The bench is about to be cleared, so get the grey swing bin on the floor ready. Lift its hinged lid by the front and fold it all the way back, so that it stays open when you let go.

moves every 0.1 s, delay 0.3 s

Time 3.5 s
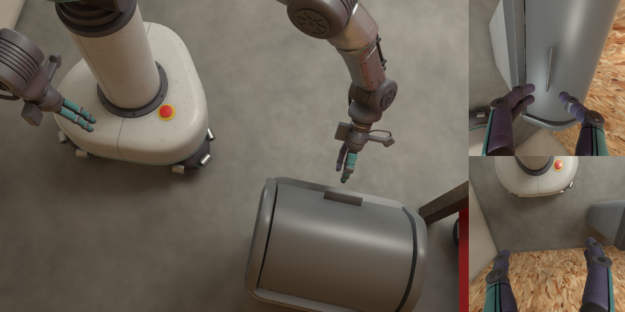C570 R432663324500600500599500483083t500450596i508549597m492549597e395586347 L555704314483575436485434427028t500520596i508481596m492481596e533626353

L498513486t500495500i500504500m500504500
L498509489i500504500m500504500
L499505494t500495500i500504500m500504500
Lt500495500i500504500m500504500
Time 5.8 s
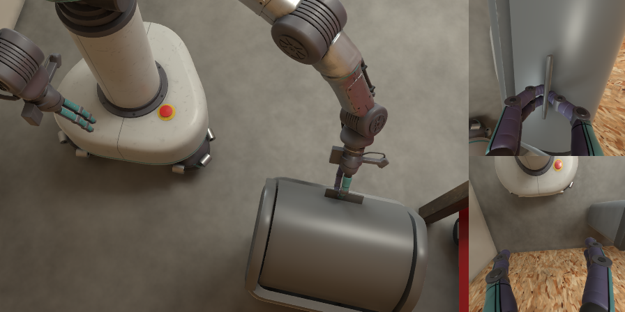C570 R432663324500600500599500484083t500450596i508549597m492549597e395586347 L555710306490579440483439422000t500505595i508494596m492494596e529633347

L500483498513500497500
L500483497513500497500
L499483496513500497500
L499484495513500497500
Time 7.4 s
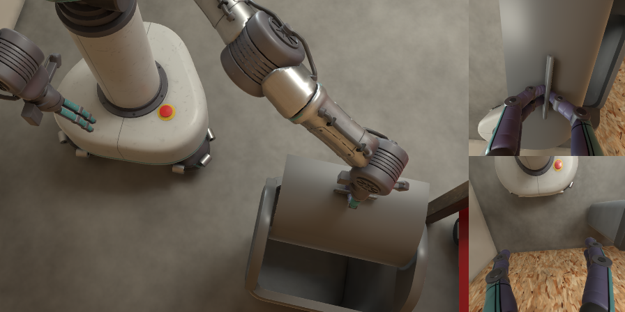C570 R432663324500600500599500483083t500450596i508549597m492549597e395586347 L554687300504600506479507402000t500506596i508494596m492494596e511623329

L499499499t500488494i500509496m500509496
L499498499501500500500t500496498i500503499m500503499
Lt500501500i500499500m500499500
hold
L500496499t500501500
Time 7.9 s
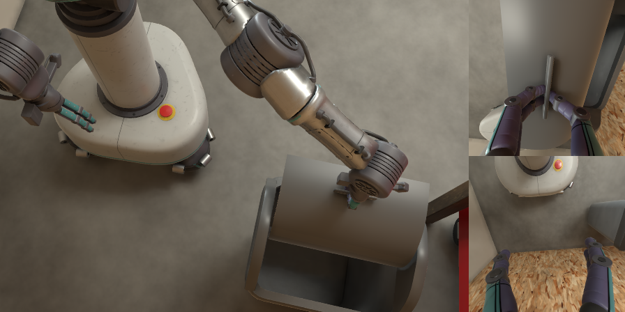C570 R432663324500600500599500483083t500450596i508549597m492549597e395586347 L554687300505600507479508402000t500506596i508494596m492494596e511624329

L499491499i500500499m500500499
L499482499t500503500i500499499m500499499
L499471498t500507500i500495499m500495499
L499459498t500510500i500490500m500491500
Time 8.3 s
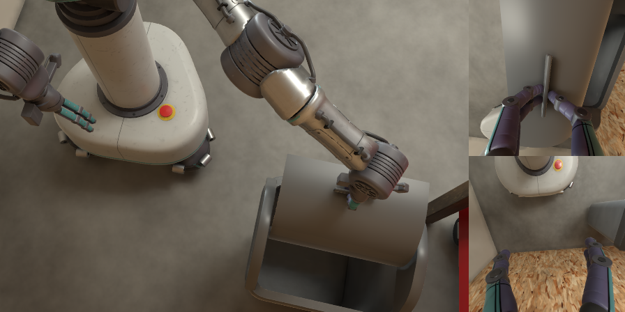C570 R432663324500600500599500483083t500450596i508549597m492549597e395586347 L554687300505600508479509403005t500507596i508491597m492491597e511624329

L499450499t500512500i500488501m500488501
L499448499t500512500i500488501m500488501
L499453499t500511500i500489500m500489500
L500465500i500493500
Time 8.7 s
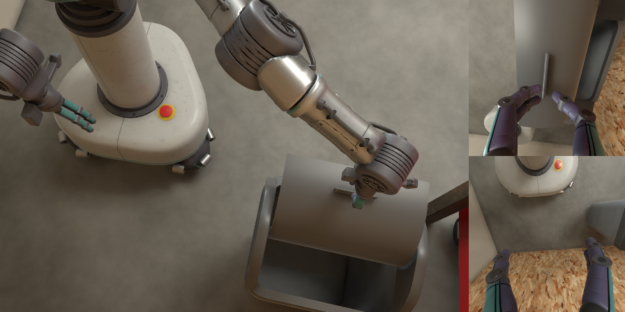C570 R432663324500600500599500483083t500450596i508549597m492549597e395586347 L553675299505600508479509403015t500513596i508487596m492487596e509615328

L500478500
L500489500
hold
hold
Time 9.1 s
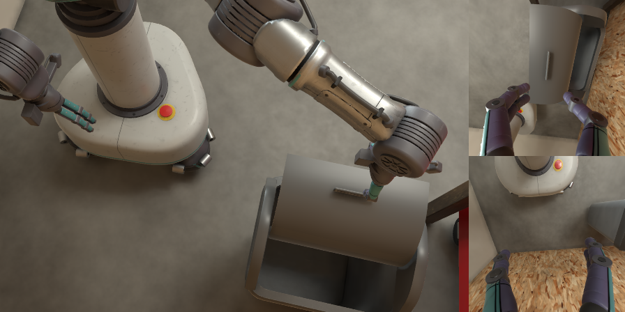C570 R432663324500600500599500484083t500450596i508549597m492549597e395586347 L553656298505600508479509403041t500526596i508474597m492474597e508605329

hold
hold
hold
hold
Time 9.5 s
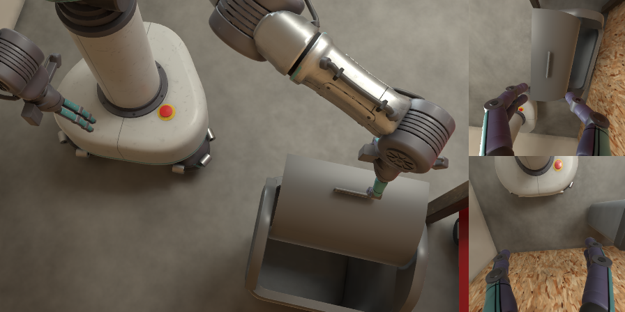C570 R432663324500600500599500483083t500450596i508549597m492549597e395586347 L553653298505600508479509403044t500528596i508473597m492473597e508604330

hold
hold
hold
hold
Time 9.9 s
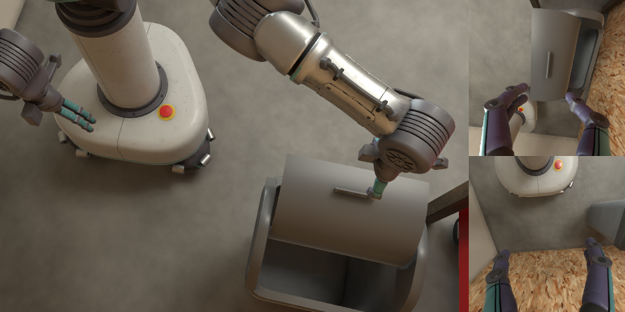C570 R432663324500600500599500483083t500450596i508549597m492549597e395586347 L553653298505600508479509403044t500528596i508473597m492473597e508604330

hold
hold
hold
hold
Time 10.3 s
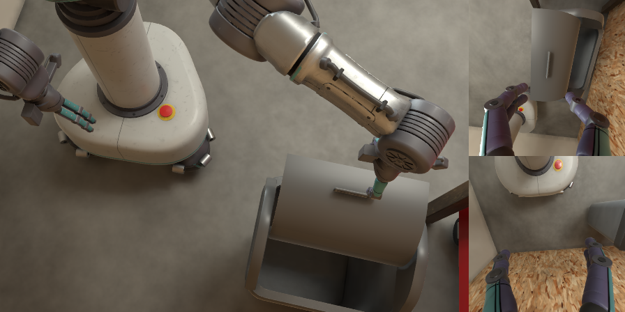C570 R432663324500600500599500483083t500450596i508549597m492549597e395586347 L553653298505600508479509403044t500528596i508473597m492473597e508604330

done
